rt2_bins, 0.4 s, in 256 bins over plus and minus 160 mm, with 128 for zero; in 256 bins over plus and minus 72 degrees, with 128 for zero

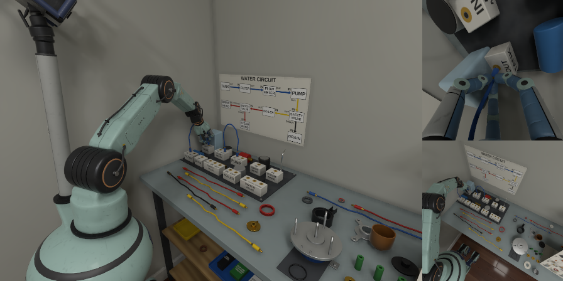R 664 329 88, 47 12 -87, -53 83 -17, 4, tips 0 -9 146, 10 7 145, -7 6 147. Base. Camera -147 -632 590, 61 70 -38, 74 -67 -5

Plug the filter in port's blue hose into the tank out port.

0 128 128 119 128 128 128 233 128 130 126 126 127 126 130 126 125 128 128 128
